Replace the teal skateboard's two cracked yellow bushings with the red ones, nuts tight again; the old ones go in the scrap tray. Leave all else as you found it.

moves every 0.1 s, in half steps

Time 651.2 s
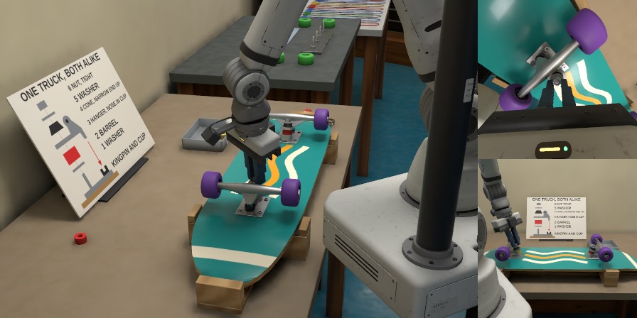C525 R508636514508597525432487572013e552500492

R494500503492382472500
R494502503493382470500
R493502501493382470500
R494502500492382472500
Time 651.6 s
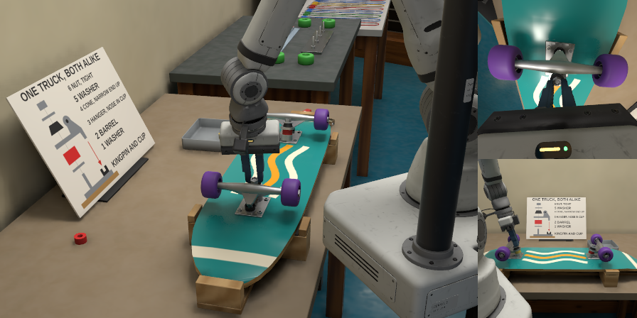C525 R507636515508597525400508500013e551500492

R494502500492382472500
R494502497492382472500
R497502497493406476500
R499502499496450487500
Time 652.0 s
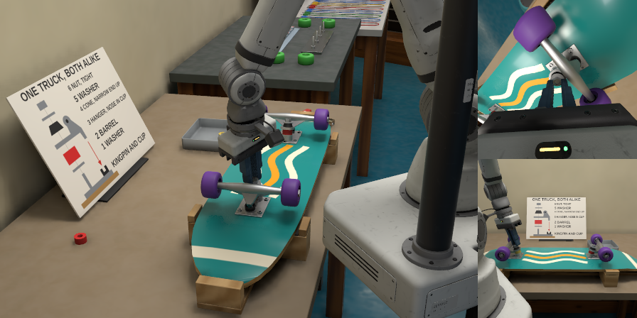C525 R506636514507597525424521439013e550500492

R500502500500484497510
R500502500500498500505
hold
hold
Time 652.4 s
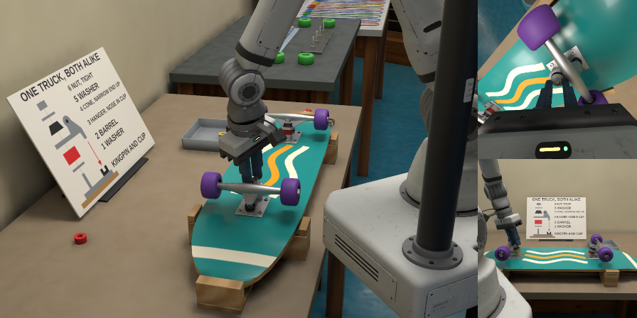C525 R506637514507597525428522434018e550500492

R500496500501516504500
R500486500504546513500
R501482501505574520500
R504488501505590523500
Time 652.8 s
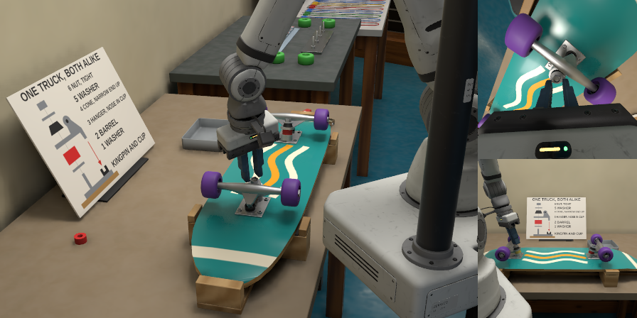C525 R506634514507597525408516464018e552499492

R507496502507598524500
R506500500507600524500
R506500497507598524500
R507500499505598526500
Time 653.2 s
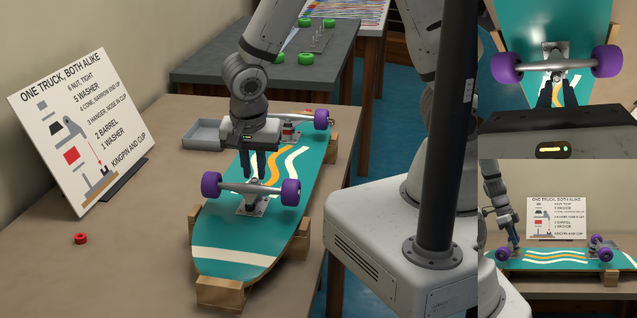C525 R507634514508597525405499532018e553499492

R506500497507600527500
R506500497508600526500
R504500496507598524500
R503502494507598524500
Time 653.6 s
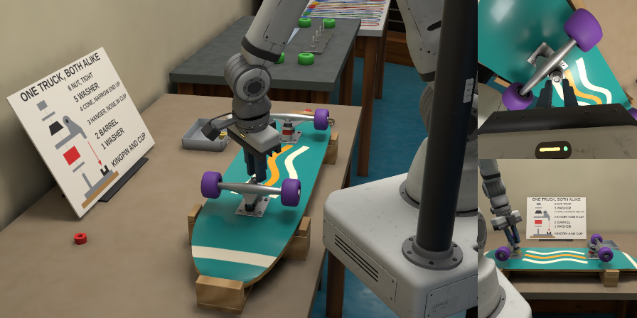C525 R508634514507597525449482584018e554499492

R501506496505580520500
R500514500503542511500
R499514501500512503492
R499510501
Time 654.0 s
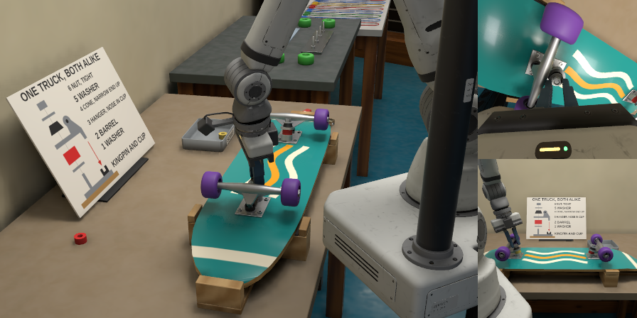C525 R508636513507597525476478594017e552499492

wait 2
R500500500500500500496
R500500500500500500496
R499500501497476494504
R499500504495432483500
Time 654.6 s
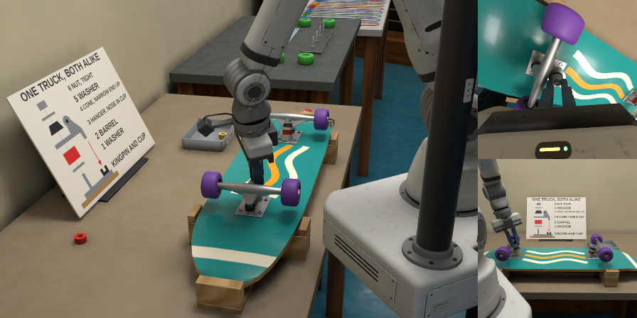C525 R508636513508597525470479593013e552500492

R497500506495398474500
R496500504493386473500
R496500504492384472500
R494500503493384470500
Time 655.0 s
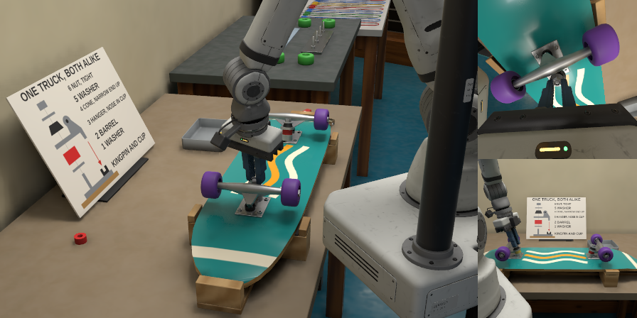C525 R508636514507597524418492556013e552500492

R494500503493384470500
R494502500492384472500
R494502500492384472500
R496502499492384472500
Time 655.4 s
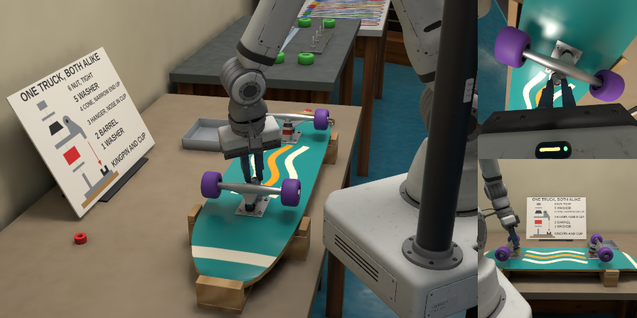C525 R506636514508597525406515469013e551500492

R496502499495408477500
R499502499497452489500
hold
R500500500500498500500
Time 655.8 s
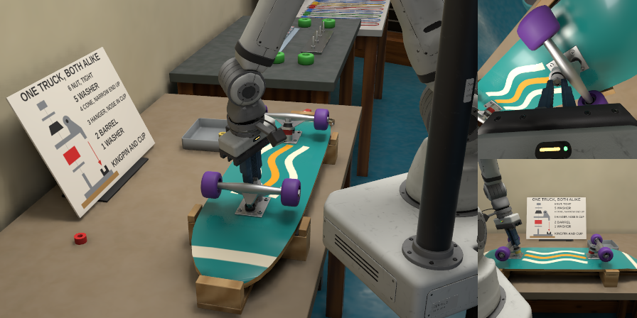C525 R506636514508597525429523434013e550500492

hold
hold
R500500500500500500510
R500500500500500500505
hold
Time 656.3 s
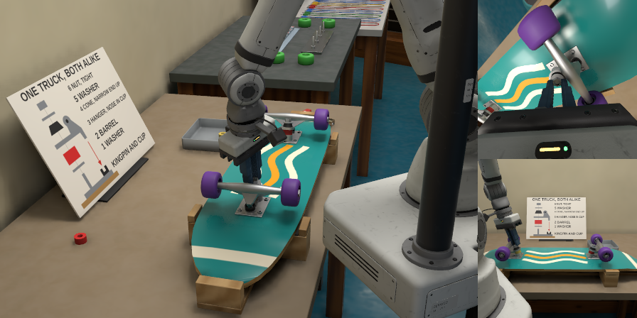C525 R506636514508597525429523433017e550500492

hold
R500500500500506503500
R500492500503532509500
R499484501505562517500
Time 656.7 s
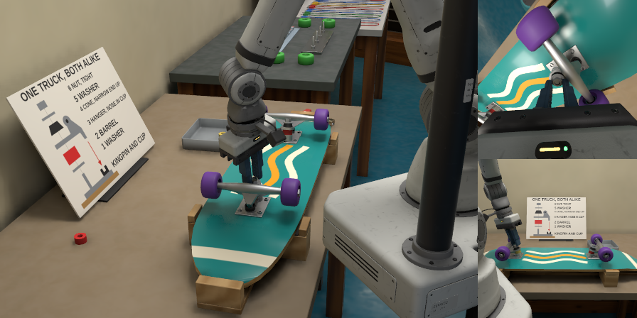C525 R506636514508597525423521439018e551500492

R501486501505586523500
R506494503507596524500
R507498502507598524500
R507500499507598524500
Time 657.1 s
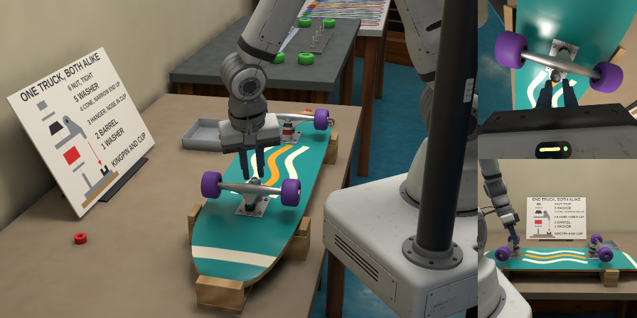C525 R506634515507597525401510490018e553499492

R506500497507598527500
R506500497507600527500
R506500497507600524500
R504500496507600524500
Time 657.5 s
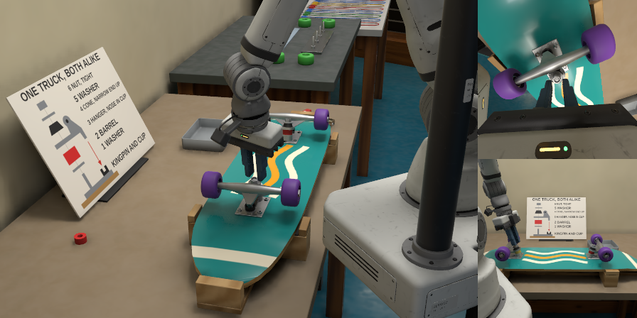C525 R508634514507597525423490563018e554499492

R504500496507598524500
R503502494507592524500
R501510499504560516500
R499516501501526507492
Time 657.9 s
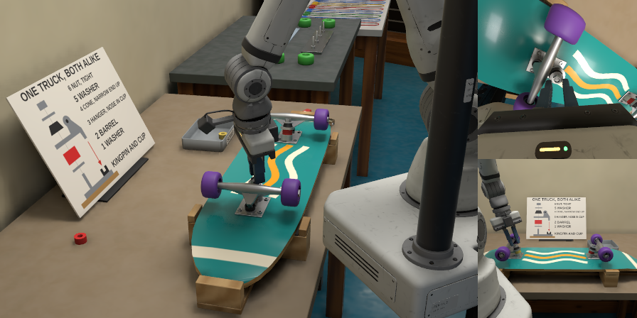C525 R508634513507597525471478593018e553499491

hold
R500506500
hold
R500502500500498500496
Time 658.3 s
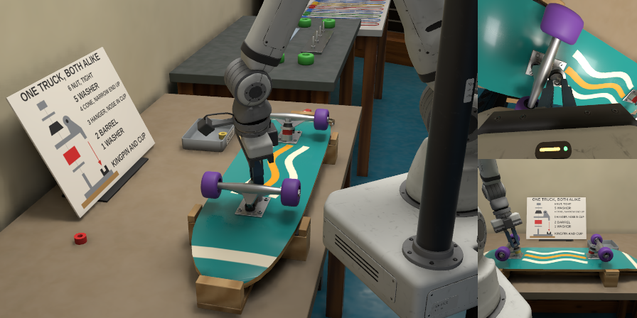C525 R508636513507597525476477594013e552499492

hold
R500502500500492497496
R500502503496456487504
R499500504493414476500
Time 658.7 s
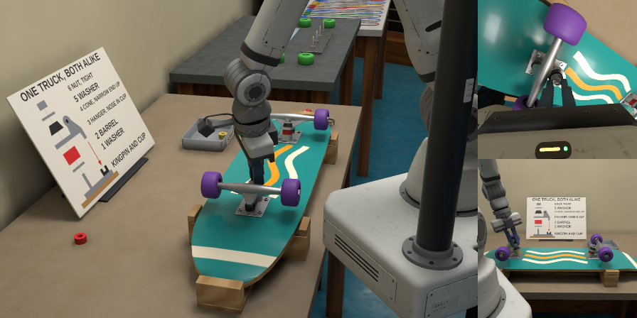C525 R508636513507597525465479591013e552499492

R497500506492388472500
R496500504493382470500
R496500504493384470500
R494502503493384470500
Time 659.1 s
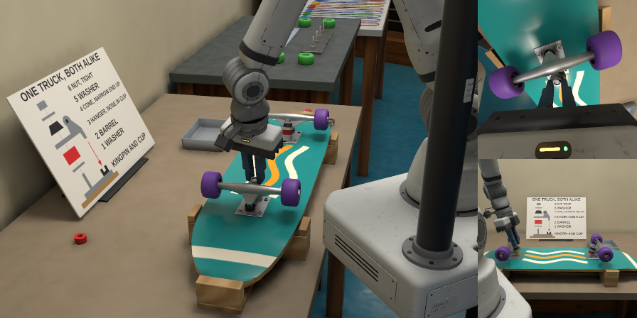C525 R507636514507597525412494547013e552500492

R494502503492384472500
R494502500492384472500
R494502500493384470500
R496502499493392473500
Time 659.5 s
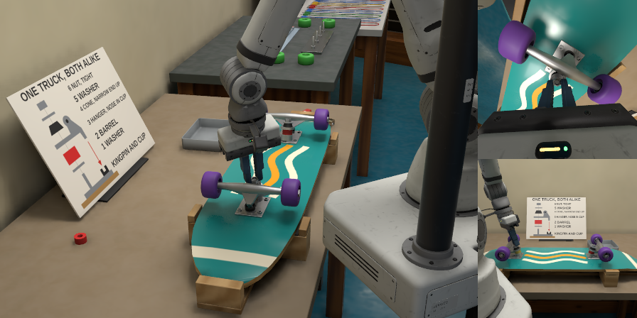C525 R506636514507597525410517460013e551500492

R497502500496430482500
R500502500499472493510
R500502500500494500505
hold
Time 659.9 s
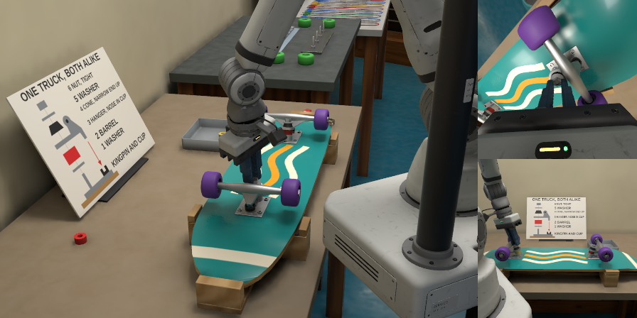C525 R506636514507597525429522433016e551500492

hold
R500498500501506501500
R500490500503532509500
R499484501504564516500
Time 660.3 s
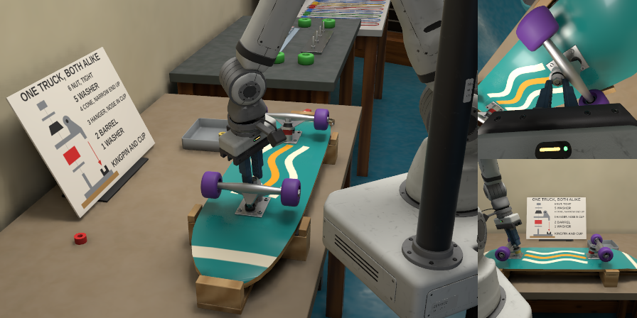C525 R506636514507597525423521439018e551500492

R501486501505586523500
R504494501507594524500
R507498502507598524500
R507500499507600524500
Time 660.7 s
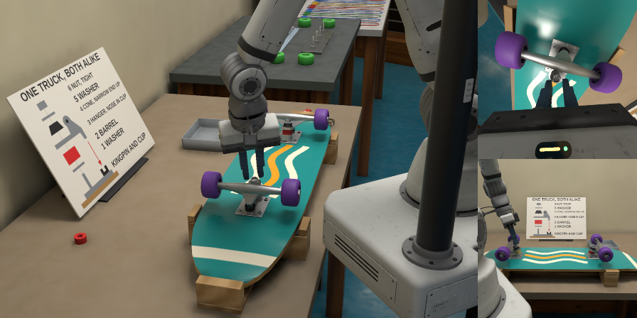C525 R506634514507597525401510489018e553499492

R507500499505600526500
R506500497505598526500
R506500497507598524500
R504500496507598524500
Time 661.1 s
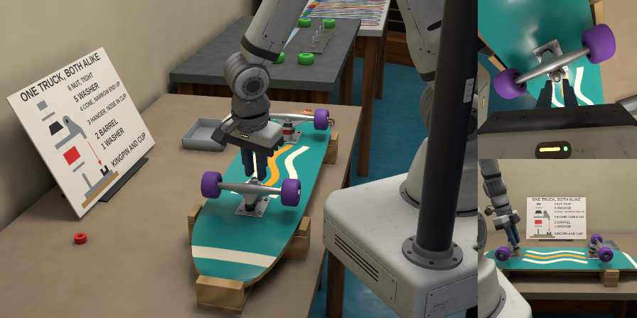C525 R508634514507597524422490562018e554499492

R503500494508600526500
R503502494507594524500
R501510499504560516500
R500516503500524506492
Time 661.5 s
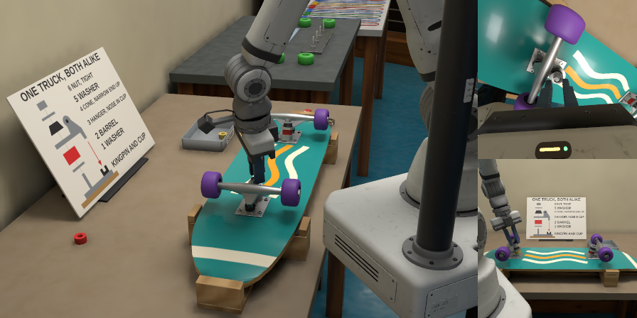C525 R508635513507597525473478594018e553499491

R500512503500504500500
R499506501500500500500
R500502500500500500495
R499502501499492499500
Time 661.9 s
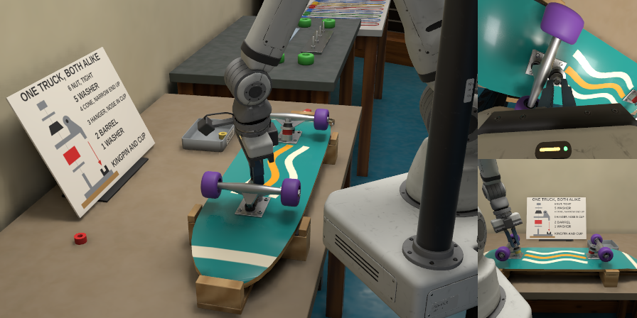C525 R508636513507597525475478594013e552499492

R497500503497454489500
R496500504495412477500
R496500504492390472500
R494500503492386472500
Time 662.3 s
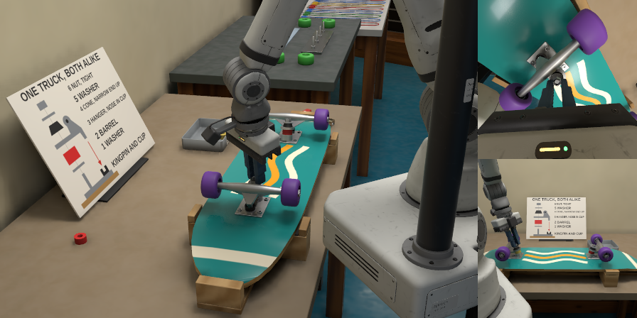C525 R508636514508597525439485578013e552500492

R494502503492384472500
R493502501492382472500
R494502500492384472500
R494502500492384472500
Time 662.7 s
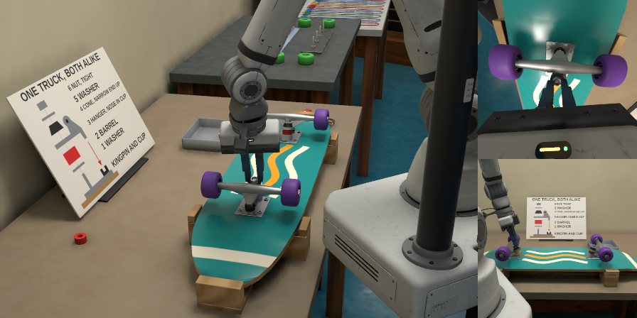C525 R507636514508597524401505509013e551500492

R494502497493384470500
R494502497493390473500
R497502497495428483500
R499502499497470494510
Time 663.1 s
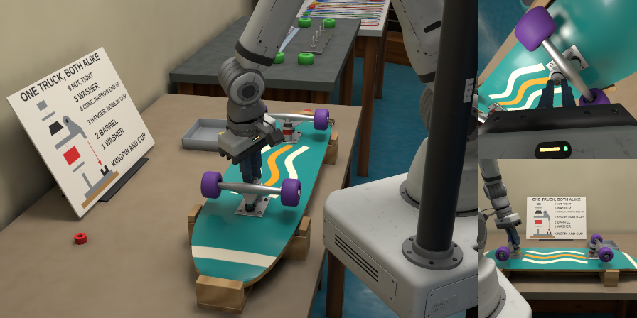C525 R506636514508597525427522435013e551500492

R500502500500496500505
hold
hold
R499500499500506503500
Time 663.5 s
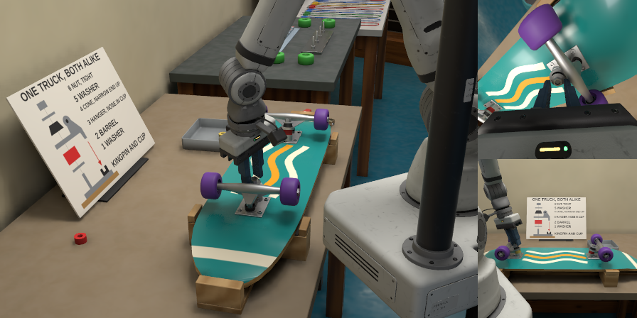C525 R506636514507597525429522434023e551500492

R500492497503532509500
R500484500504562516500
R504484501505584523500
R506494503507594524500
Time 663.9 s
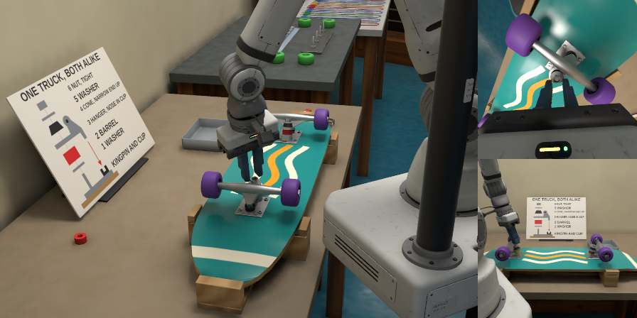C525 R506634514507597525408516464018e553499492

R506500500507598524500
R506500500505600526500
R507498499505600526500
R507498499507600524500
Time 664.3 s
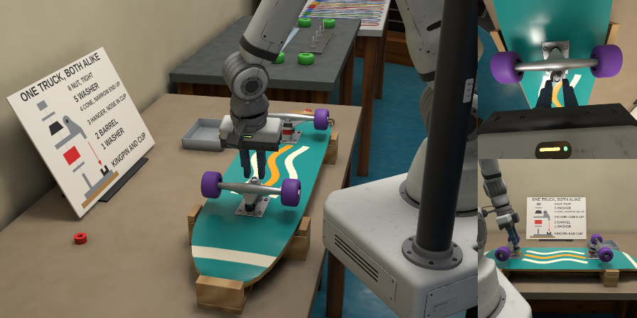C525 R507634514507597525403501524018e554499492

R504500496507598524500
R504502496508598526500
R504502496508600526500
R503502494507594524500
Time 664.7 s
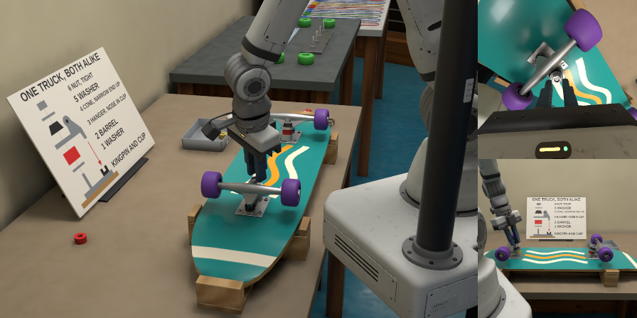C525 R508634514507596525449482584018e554499491

R500508497504560516500
R499514501500524506500
R500514503
R499508501500500500500
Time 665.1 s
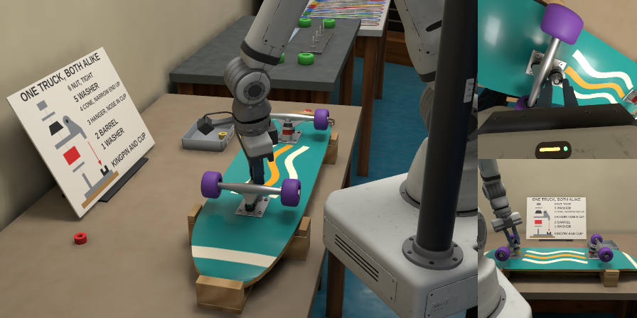C525 R508636513508597525475478594018e552499492

hold
hold
hold
R500500500500500500492
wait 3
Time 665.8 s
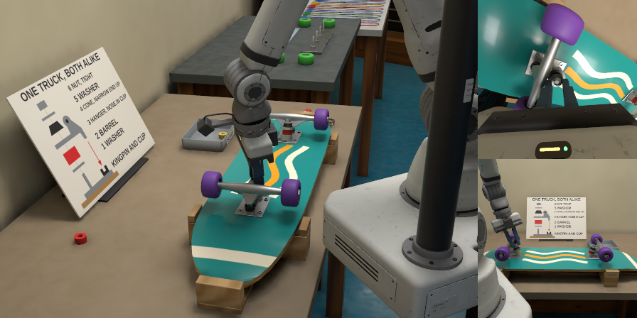C525 R508636513507597525475477594018e552500492

hold
hold
hold
hold
R500500500500500500496
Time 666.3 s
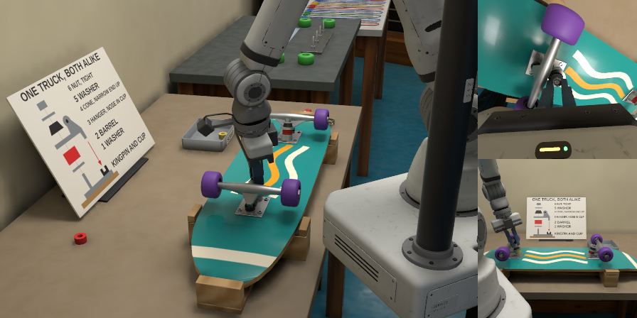C525 R508636513507597525475477594013e552500492

R499498501499472493504
R499498504495428483500
R496498504492396474500
R496498504492386472500
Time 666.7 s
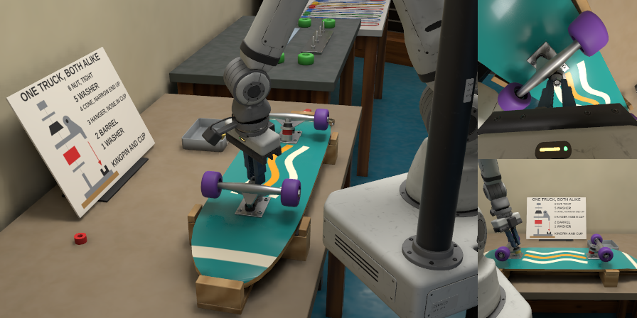C525 R508636514507597524430488570013e552500492

R494498503493384470500
R494498503493384470500
R494498500492384472500
R494500500492384472500
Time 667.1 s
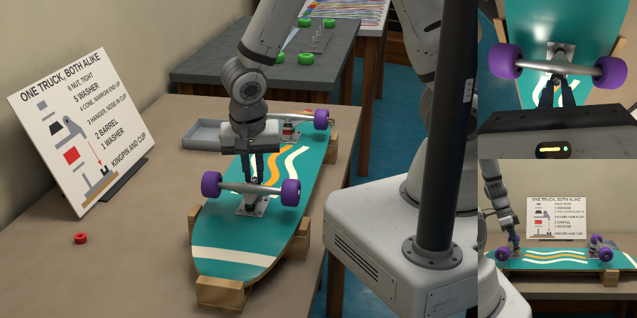C525 R507636514508597524400509497013e551500492

R494500500492384472500
R494500497492384472500
R496500499495412480500
R499500499499456490510
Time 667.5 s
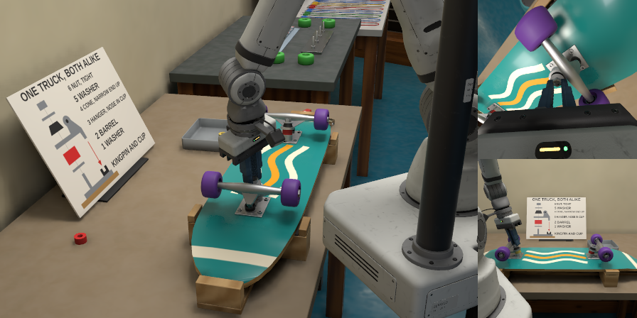C525 R506636514507597525428522435013e550500492

R500500500500488497504
hold
hold
R499500499
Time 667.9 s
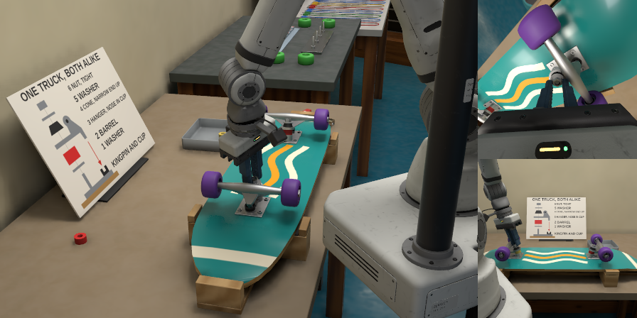C525 R506636514508597525429523433017e550500492

hold
hold
R500494500500520506500
R500486500503552514500
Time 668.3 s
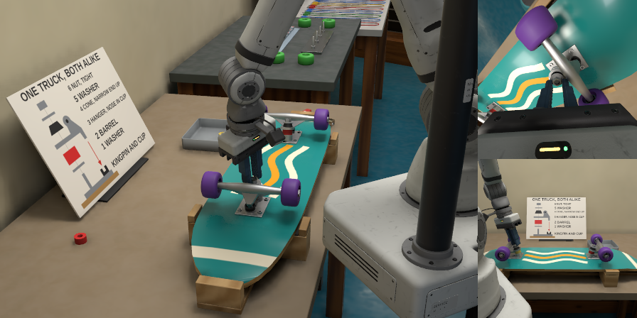C525 R506636514507597524423521440017e551500492

R501484501505578520500
R504490501507592524500
R506498500507598524500
R507500502507598524500
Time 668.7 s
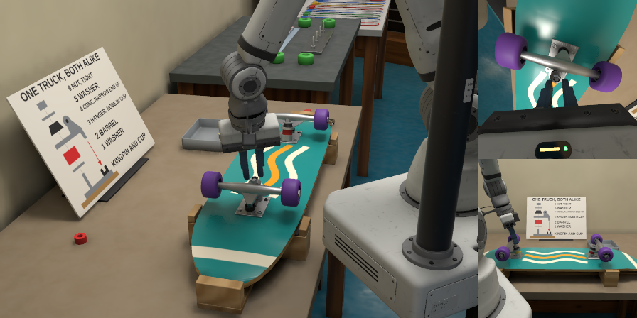C525 R506634514507597525401509491017e553499492

R507500499507598524500
R507500499508600526500
R506500497507600527500
R504500496505600526500
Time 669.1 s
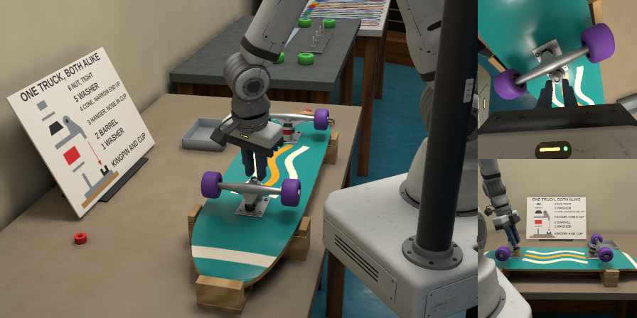C525 R508634514507597525418491557017e554499492

R504500496505598526500
R503500494507598524500
R501506496507574518500
R500514500503538509493
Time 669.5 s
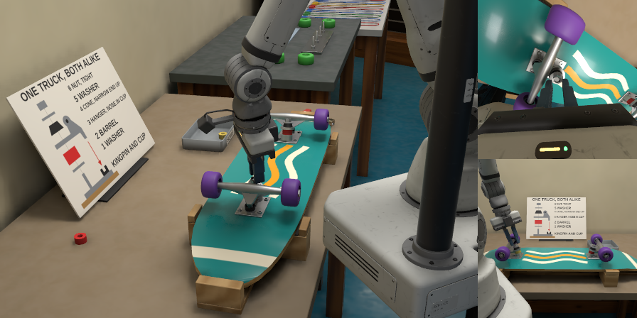C525 R508634513507597525471478593017e554499491

R500514503
R499508501
R499508501500500500496
hold
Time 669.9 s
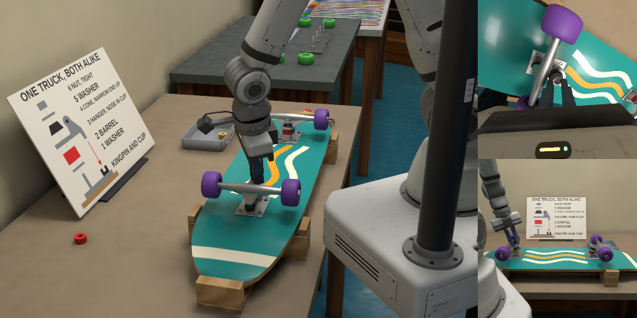C525 R508635513507597525476477594013e552499491

R499506504497472491496
R497506506493428482500
R497506506492394474500
R494506506492384472500
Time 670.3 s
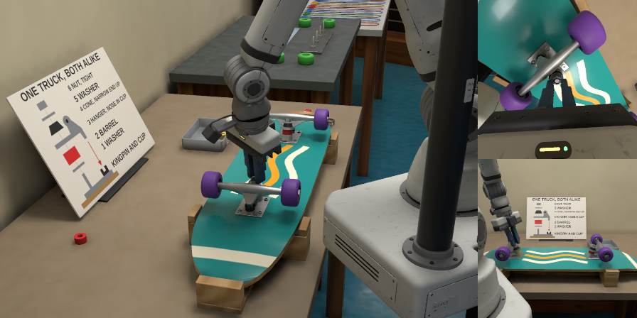C525 R508635514507597525430487571013e553499492

R494506506493382470500
R494506503493382470500
R494506503493382470500
R494508500492382469500
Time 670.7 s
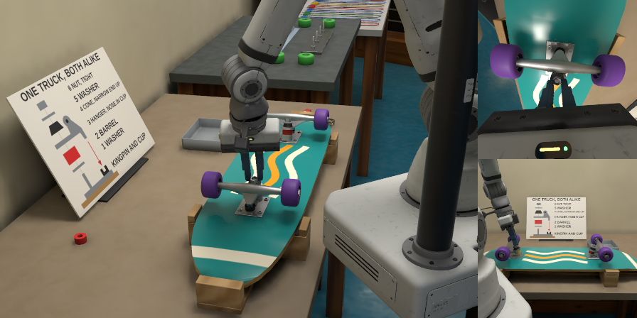C525 R507635514507597525400508498013e552499492

R494508500492382469500
R496508499490382470500
R497508500493410479500
R500506500497454489510
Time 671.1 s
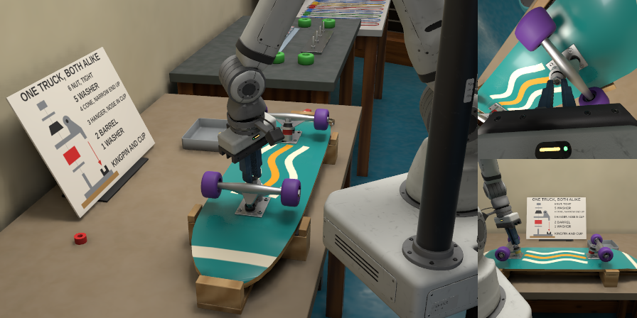C525 R506635514507597525427522436013e551500492

R500506500499486496505
R501506501
hold
hold
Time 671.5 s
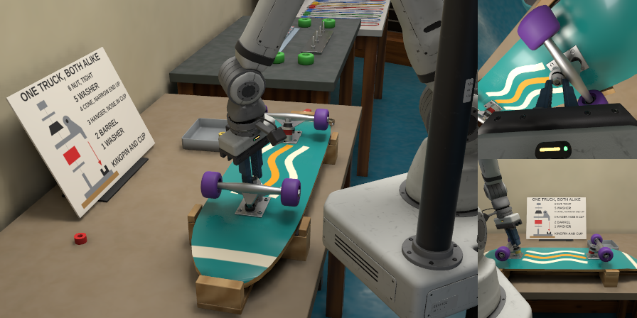C525 R506636514508597524428522434018e551500492

R500494500503518506500
R500486500504550513500
R500484500505578520500
R504490501507592524500
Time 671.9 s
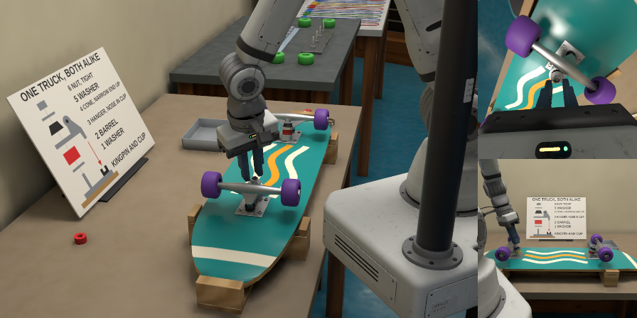C525 R506634514507597525407516466018e553499492

R507498502507596524500
R507500502505598526500
R506500500505600526500
R506500497508600526500
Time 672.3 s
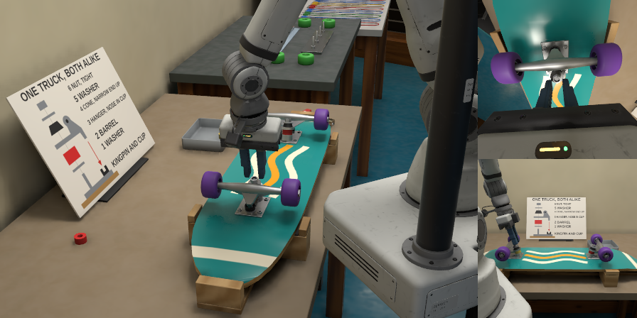C525 R507634514507597524406498534018e554499492

R504500496507598524500
R504500496507598524500
R504500496505600526500
R504500496508600526500
